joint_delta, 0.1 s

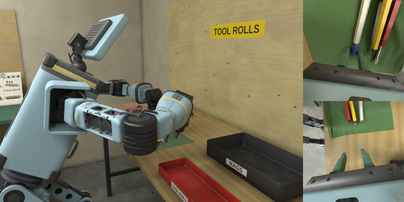R joints 113 69 -79 114 108 -74 -57, 461 -263 96, 1 47 -88, 99 14 8, 44. L joints 111 15 -86 90 81 -91 -17, 507 20 16, 0 -1 -100, -100 3 0, 26. Torso joints 346. Base. Camera 11 -1136 501, 37 90 -24, 92 -39 -2

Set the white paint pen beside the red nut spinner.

L500500500500500500500496 B500500500
